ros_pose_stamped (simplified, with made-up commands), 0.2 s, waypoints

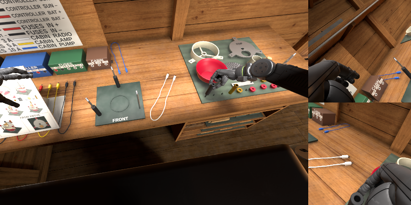R 464 -343 931, -12 38 -92, 95 30 0, 7, tips 12 24 105, 13 51 106, 6 37 57, -8 34 51, -18 33 47. L 418 361 1101, 37 -21 -91, -79 45 -42, 81, tips 13 10 103, 18 -89 104, 3 -90 105, -11 -90 102, -24 -88 86. Base. Camera 118 -10 1443, 49 -7 -87, -15 -99 0
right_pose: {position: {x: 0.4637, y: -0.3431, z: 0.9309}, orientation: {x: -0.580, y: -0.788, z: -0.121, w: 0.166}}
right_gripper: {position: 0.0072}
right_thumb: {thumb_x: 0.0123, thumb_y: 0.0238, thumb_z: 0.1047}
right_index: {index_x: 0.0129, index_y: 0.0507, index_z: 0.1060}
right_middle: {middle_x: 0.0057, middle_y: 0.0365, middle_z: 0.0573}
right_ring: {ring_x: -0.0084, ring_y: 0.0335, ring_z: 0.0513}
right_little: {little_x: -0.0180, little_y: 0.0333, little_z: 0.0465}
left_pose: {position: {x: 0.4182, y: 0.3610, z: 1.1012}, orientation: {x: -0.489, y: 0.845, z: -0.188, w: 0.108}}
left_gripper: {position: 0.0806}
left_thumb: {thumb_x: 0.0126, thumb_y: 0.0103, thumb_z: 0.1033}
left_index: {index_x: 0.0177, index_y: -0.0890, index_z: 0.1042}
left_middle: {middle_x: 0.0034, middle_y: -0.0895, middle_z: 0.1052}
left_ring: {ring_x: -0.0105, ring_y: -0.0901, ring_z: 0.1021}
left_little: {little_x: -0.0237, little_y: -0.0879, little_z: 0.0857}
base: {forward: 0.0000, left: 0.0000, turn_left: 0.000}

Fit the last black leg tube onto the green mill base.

right_pose: {position: {x: 0.4636, y: -0.3435, z: 0.9360}, orientation: {x: -0.580, y: -0.788, z: -0.121, w: 0.167}}
right_gripper: {position: 0.0000}
right_thumb: {thumb_x: 0.0128, thumb_y: 0.0310, thumb_z: 0.1030}
right_index: {index_x: 0.0139, index_y: 0.0427, index_z: 0.1038}
right_middle: {middle_x: 0.0057, middle_y: 0.0365, middle_z: 0.0564}
right_ring: {ring_x: -0.0085, ring_y: 0.0346, ring_z: 0.0496}
right_little: {little_x: -0.0179, little_y: 0.0343, little_z: 0.0448}
left_pose: {position: {x: 0.4183, y: 0.3608, z: 1.1012}, orientation: {x: -0.489, y: 0.845, z: -0.188, w: 0.108}}
